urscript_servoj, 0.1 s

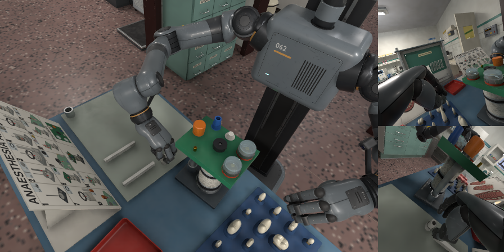R joints 36 60 -27 105 100 -77 -47, 545 -192 72, 0 4 -100, 9 100 4, 36, tips 17 21 124, 26 73 125, 6 73 124, -13 40 67. L joints 11 43 7 135 66 -68 22, 530 177 236, 23 -53 -82, -84 32 -44, 0, tips 15 -38 123, 24 -49 124, 6 -50 124, -13 -51 121. Torso joints 610. Base. Camera 849 101 723, -53 -35 -77, -62 78 7
servoj([0.6313, 1.0500, -0.4795, 1.8247, 1.7394, -1.3441, -0.8117]) # right
rq_move(160) # right
set_thumb([0.017, 0.021, 0.124]) # right
set_index([0.026, 0.073, 0.125]) # right
set_middle([0.006, 0.073, 0.124]) # right
set_ring([-0.013, 0.040, 0.067]) # right
servoj([0.2000, 0.7430, 0.1281, 2.3632, 1.1520, -1.1844, 0.3900]) # left
rq_move(255) # left
set_thumb([0.015, -0.038, 0.123]) # left
set_index([0.024, -0.049, 0.124]) # left
set_middle([0.006, -0.050, 0.124]) # left
set_ring([-0.013, -0.051, 0.121]) # left
set_torso([0.610])
set_base([0.000, 0.000, 0.0000])

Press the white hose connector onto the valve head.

servoj([0.5931, 1.0427, -0.4939, 1.8323, 1.7147, -1.3130, -0.8311]) # right
rq_move(161) # right
set_thumb([0.017, 0.020, 0.124]) # right
set_index([0.026, 0.073, 0.124]) # right
set_ring([-0.013, 0.040, 0.066]) # right
servoj([0.2004, 0.7428, 0.1276, 2.3617, 1.1520, -1.1840, 0.3892]) # left
set_thumb([0.016, -0.041, 0.122]) # left
set_index([0.024, -0.052, 0.124]) # left
set_middle([0.006, -0.050, 0.123]) # left
set_ring([-0.013, -0.052, 0.121]) # left
